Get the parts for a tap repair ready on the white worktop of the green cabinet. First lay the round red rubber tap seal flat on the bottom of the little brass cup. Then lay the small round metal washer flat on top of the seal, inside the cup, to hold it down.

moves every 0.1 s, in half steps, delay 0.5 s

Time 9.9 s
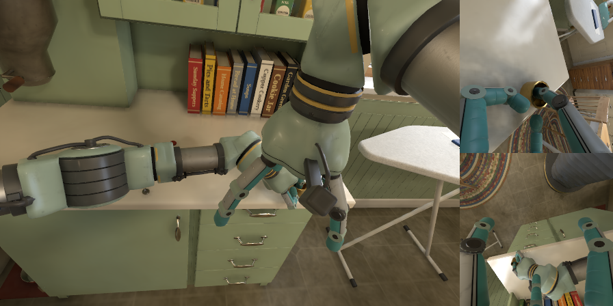C539 R527563302500600500422500563142t500418647i571541647m429541647e542519235 L564615360571565527560424523010t500500647i516490608m484490608e456573317

L478494496
L462496497498500501500
L449496496498500504500
L436494497497500507500
L432494495495500511500
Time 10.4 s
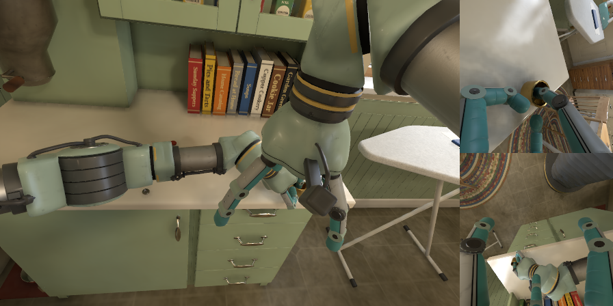C539 R527563302500600500422500563142t500418647i571541647m429541647e542519235 L564614359571565527560424523010t500500647i516490608m484490608e455574318

L428494497494500513500
L430496496494500516500
L428494497494502516500
L429494494492502517500
L428494497492500517500
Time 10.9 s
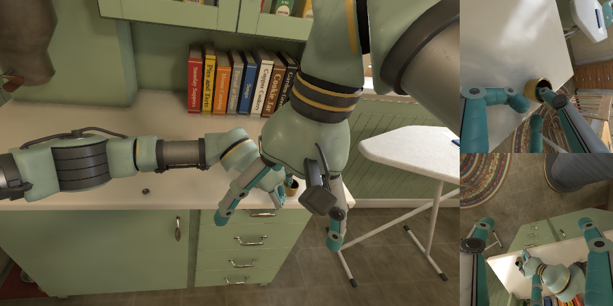C539 R527563302500600500422500563142t500418647i571541647m429541647e542519235 L554614359570567527562426524010t500500647i516490608m484490608e445577327

L430496496493500519500
L430496496493500519500
L430494496493500519500
L430494496492500517500
L433496497492500517500
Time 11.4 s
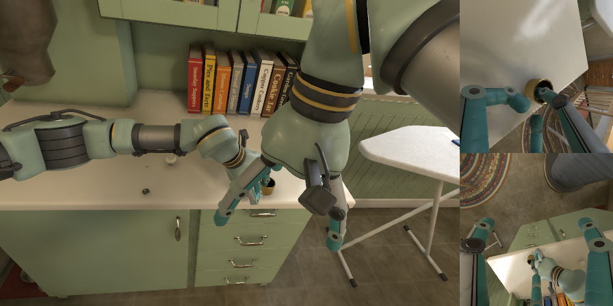C539 R527563302500600500422500563142t500418647i571541647m429541647e542519235 L538614358561576523571435527010t500500647i516490608m484490608e433576337

L438496498492502517500
L446496498494502516500
L457496497494500513500
L473494496496500512500
L486484497
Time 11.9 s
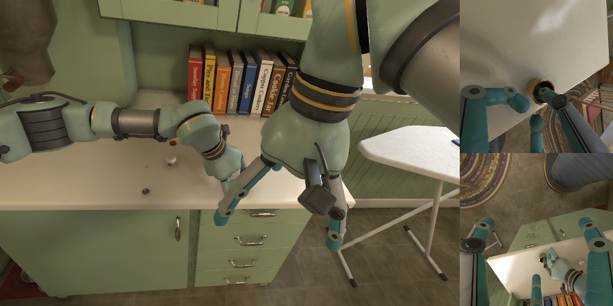C539 R527563302500600500422500563142t500418647i571541647m429541647e542519235 L522614358549585519579447531010t500500647i516490608m484490608e423571343

L496470498
L499446498
L499426498
L495418496498500501500
L494424494
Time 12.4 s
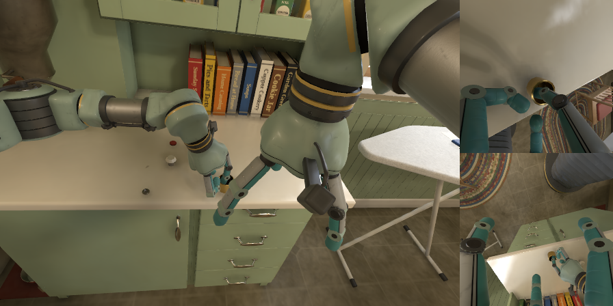C539 R527563302500600500422500563142t500418647i571541647m429541647e542519235 L512614358540590515584457532010t500500647i516490608m484490608e417567346

L494444494
L495462496
L496480498
L497490499
hold
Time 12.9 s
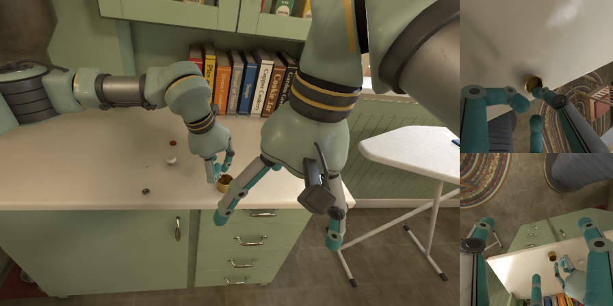C539 R527563302500600500422500563142t500418647i571541647m429541647e542519235 L511600358538591514585459533010t500500647i516490608m484490608e418559347

hold
hold
hold
L501498497
L504500499
hold
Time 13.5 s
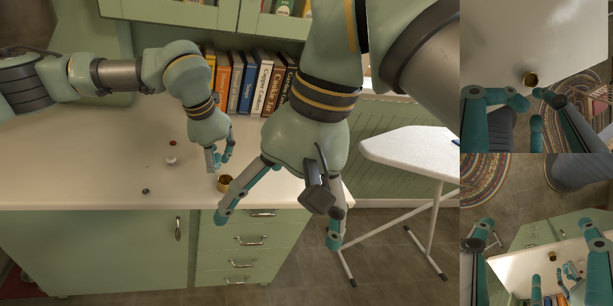C539 R527563302500600500422500563142t500418647i571541647m429541647e542519235 L510594357538591514585459533010t500500647i516490608m484490608e418553347

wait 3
Lt500510504i503499510m498499510
Lt500534508i515491529m485491529
Lt500557506i538478537m462478537
Lt500561498i545474526m455474526
Lt500547492i538478509m462478509
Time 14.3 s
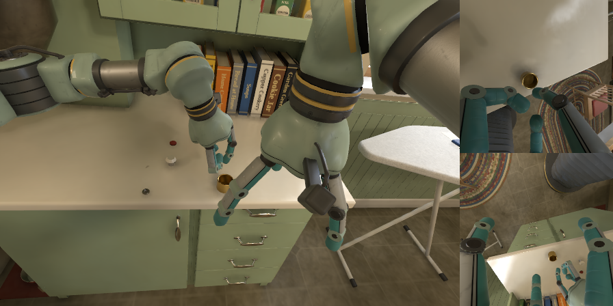C539 R527563302500600500422500563142t500418647i571541647m429541647e542519235 L511594357538591514585460533010t500500647i516490608m484490608e419553346

hold
Lm492495499
Li502499499
Lt500497499i498501499m502502499
L496498501501500502500t500488500i490506500m510506500
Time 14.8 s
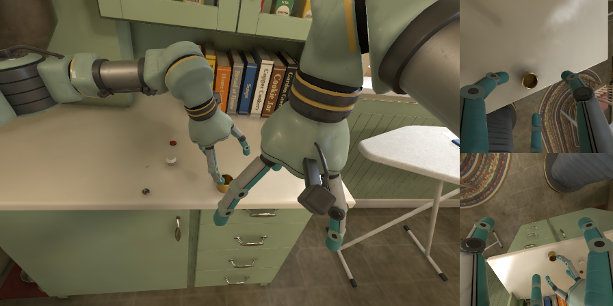C539 R527563302500600500422500563142t500418647i571541647m429541647e542519235 L511594357538591514585459533116t500565652i557467648m443467648e419553346

L492498506499500503500t500488500i490506500
L486500512499500506500t500490500i491506500m509505500
L479500519497500507500t500494499i491505499m509505499
L472504526497500509500t500496499i491505499m509505499
L466504532497500509500t500495500i490505500m509505500
L461506538497500509500t500493500i489506500m511506500
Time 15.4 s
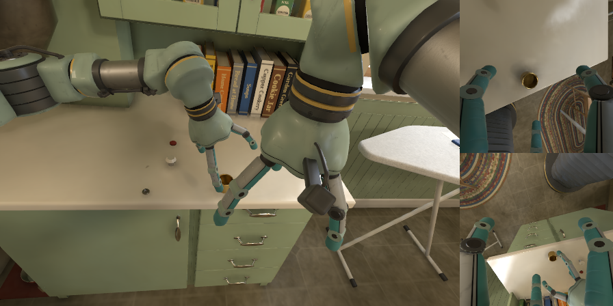C539 R527563302500600500422500563142t500418647i571541647m429541647e542519235 L511594357538592514585460533136t500576647i566462647m434462647e419553346

L457508543497500509500t500492500i489506500m511506500
L453510545497500509500t500492500i490506499m510506500
L452510544497500509500t500492500i490506494m510506495
L453508545497500509500t500492500i490506490m510506491
L453508545495500511500t500492500i489507488m511507487
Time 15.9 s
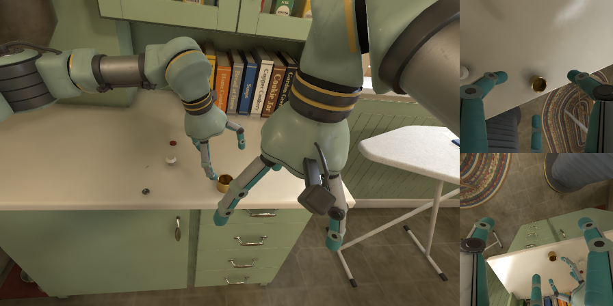C539 R527563302500600500422500563142t500418647i571541647m429541647e542519235 L506596362532594512588466533105t500563646i551471646m449470646e418552347

L453510545496500512500t500488494i490506492m510506491
L452510544498500511500t500488491i497502496m508505495
L455510544498500511500t500488489i498501499m503501499
L453510545497498509500t500489491i497502499m503501499
L454510543497500509500t500491495i497502500
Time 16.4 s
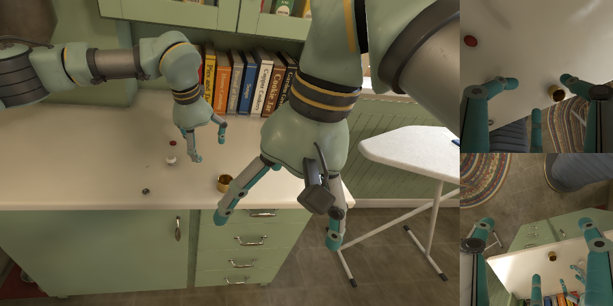C539 R527563302500600500422500563142t500418647i571541647m429541647e542519235 L497598372526596510590472534073t500552647i535479643m464479644e413551348

L454510543497500509500t500497501i495503498m505503498
L457510540498500511500t500507504i499500500m501501500
L461510535497500509500t500502499
L467508529498500508500t500498497m498499501
L471508524498500508500
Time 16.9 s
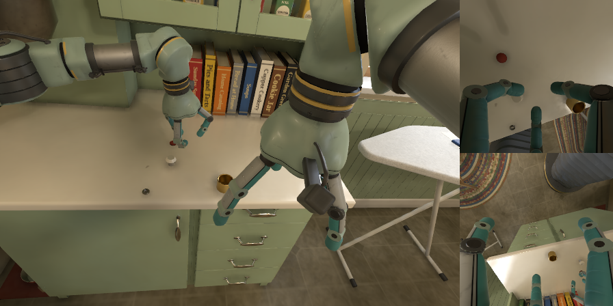C539 R527563302500600500422500563142t500418647i571541647m429541647e542519235 L485601385517598506592482535043t500531635i525486633m476486633e412550349

L477506520498500508500
L479504516497500507500t500497500
L485502510
L489500505
hold
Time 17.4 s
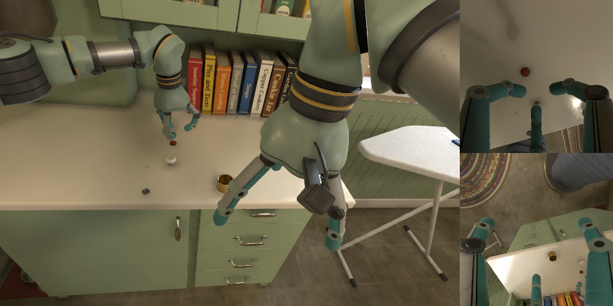C539 R527563302500600500422500563142t500418647i571541647m429541647e542519235 L475604394509600503593490535038t500530633i522487632m478487632e414549348

L495498496
hold
hold
hold
hold
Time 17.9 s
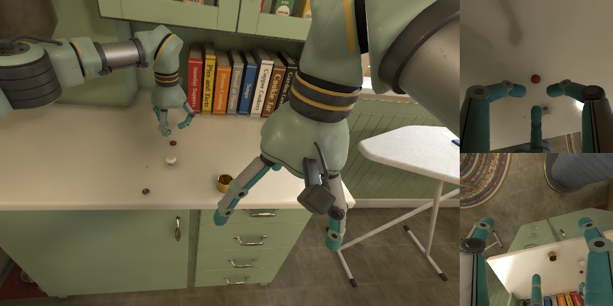C539 R527563302500600500422500563142t500418647i571541647m429541647e542519235 L472606399505600501593495536036t500526633i522487632m477487633e420549346

hold
hold
L496496493
L493496490
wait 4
L498508494
L501520494
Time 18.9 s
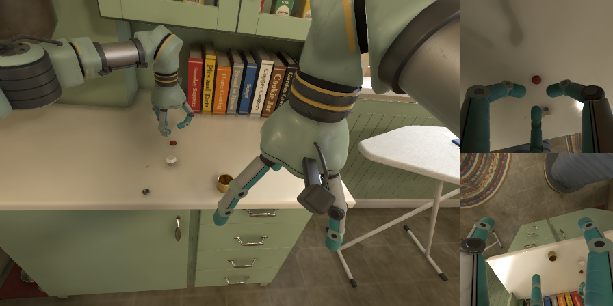C539 R527563302500600500422500563142t500418647i571541647m429541647e542519235 L471606399505600502593495535036t500526633i522487632m477487633e419549346

L502538496503500501500
L503546498
L502548499
L501544497
L499536496
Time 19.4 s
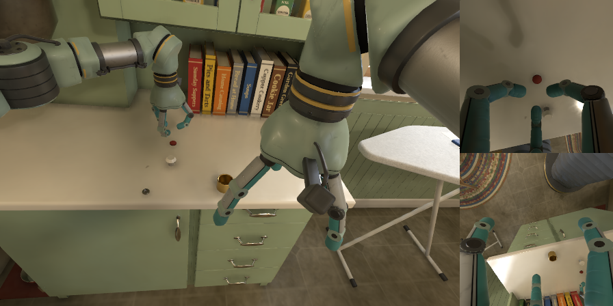C539 R527563302500600500422500563142t500418647i571541647m429541647e542519235 L471607399505600502593495536036t500526633i522487632m477487633e418549347

L498528494
L496518493
L496510493
L496508493
hold
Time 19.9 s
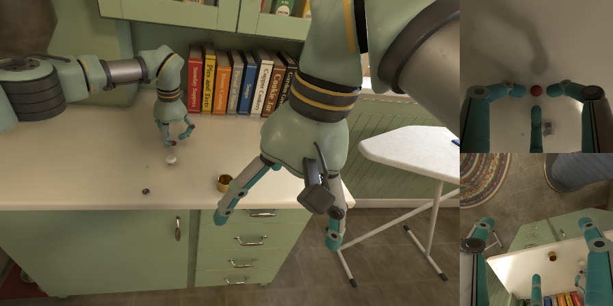C539 R527563302500600500422500563142t500418647i571541647m429541647e542519235 L472618400505600503593495536036t500526633i522487632m477487633e421556346

hold
Lm499499502
Li501499502
hold
Lm499499503
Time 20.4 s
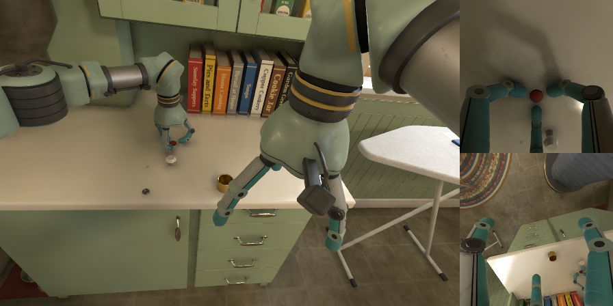C539 R526563302500600500422500563142t500418647i571541647m429541647e542519235 L472621399505600503593495536035t500526633i522487632m478488631e421558346

hold
Li501499503m498499503
Lt500496500i497501502m502501502
L495506496t500495500i496502501m503502501
L497504495t500495500i496502501m504502501
Lt500496500i496502501m504502501
Lt500497500i496502501m504502501
Lt500497500i496502501m504502501
Lt500496500i496502501m504502501
Lt500496500i496502501m504502501
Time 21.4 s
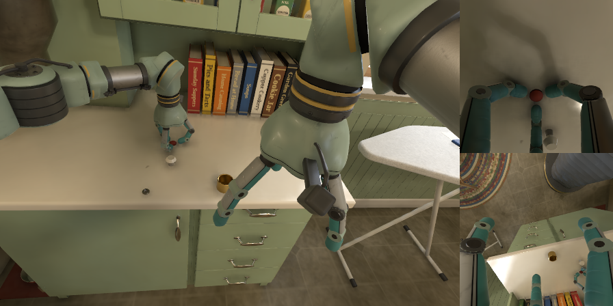C539 R527563302500600500422500563142t500418647i571541647m429541647e542519235 L472620399505600503593495536030t500522633i520488632m480488632e421558346

Lt500500499i499501500m501500500
Lt500498497i497502497m503502497
Lt500497497i496503496m504503496
Lt500497498
Li496502498m503502498
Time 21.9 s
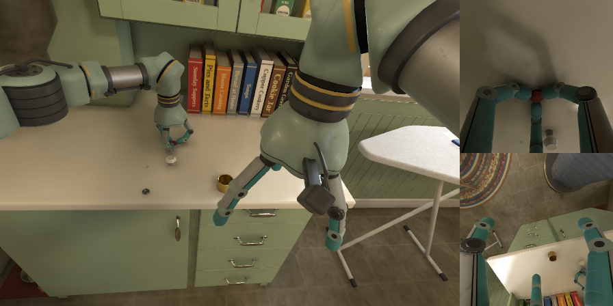C539 R526563302500600500422500563142t500418647i571541647m429541647e542519235 L472620399505600503593495536018t500517633i515491632m486492632e421558346

hold
hold
L497490495
L497482495
L496462493
L496446491
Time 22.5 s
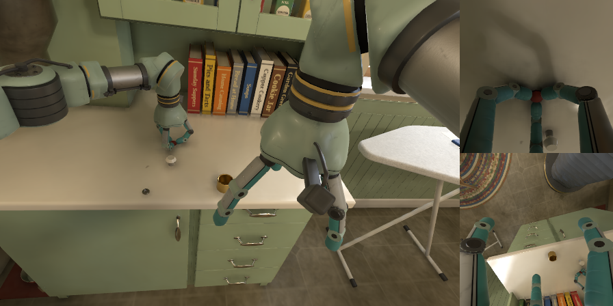C539 R527563302500600500422500563142t500418647i571541647m429541647e542519235 L472621399505600503593495536017t500517632i514492632m486492631e421558346

L505426482
L521420469
L547436447499500503500
L568462426
L584484413
L585492412
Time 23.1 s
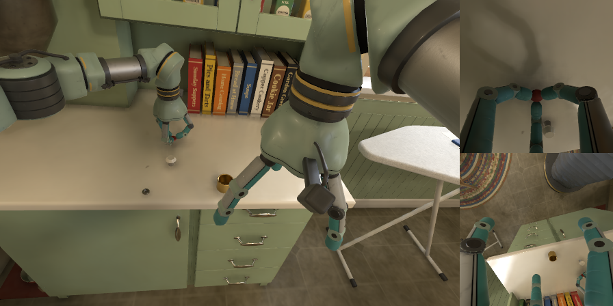C539 R527563302500600500422500563142t500418647i571541647m429541647e542519235 L472615399505600503593495536016t500517632i514492632m486492631e420555346

L585494412
L584494410498500501500
L585494412
L580496415
L571496426
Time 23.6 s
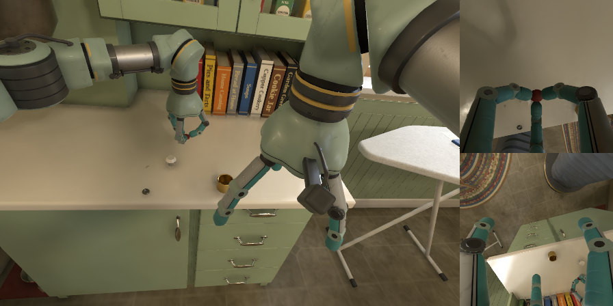C539 R527563302500600500422500563142t500418647i571541647m429541647e542519235 L486604386503600503593496536016t500517632i514492632m486492631e425547344

L557496438
L539496455500500500500
L524496467
L509496482
L500498493500500500500
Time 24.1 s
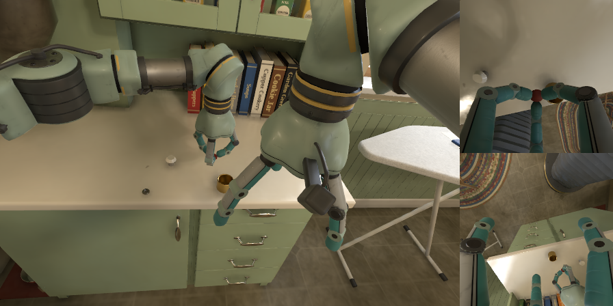C539 R527563302500600500422500563142t500418647i571541647m429541647e542519235 L506603366503600502593497536016t500517632i514492632m486492631e439547335

L495498496
hold
hold
hold
hold
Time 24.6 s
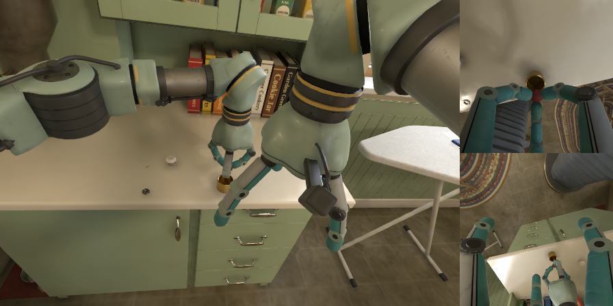C539 R527563302500600500422500563142t500418647i571541647m429541647e542519235 L515603358502600502593497536016t500517632i514492632m486492631e449547327

hold
L493498497
L493498500
hold
hold
L492498496
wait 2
L495508496
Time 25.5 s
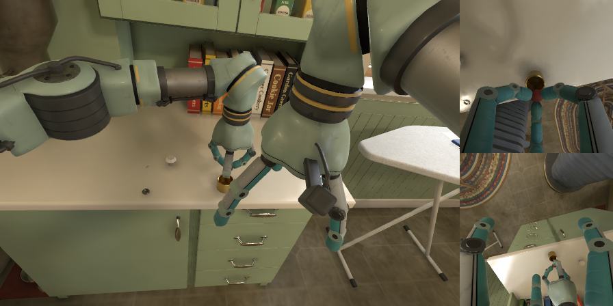C539 R527563302500600500422500563142t500418647i571541647m429541647e542519235 L515603359502600502593497536016t500517632i514492632m486492631e449547327

L494518494
L494530494498500501500
L492534496
L492532496
L492528496
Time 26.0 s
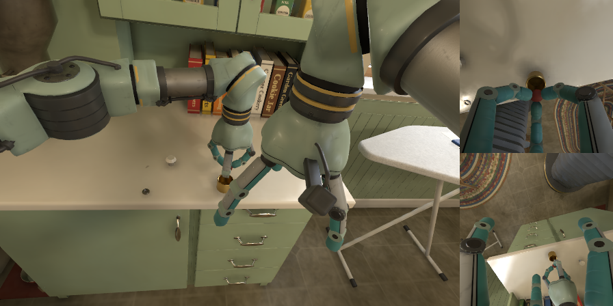C539 R527563302500600500422500563142t500418647i571541647m429541647e542519235 L514603359502600502593497536016t500517632i514492632m486492631e449547327

L493518497
L495510496
hold
hold
hold
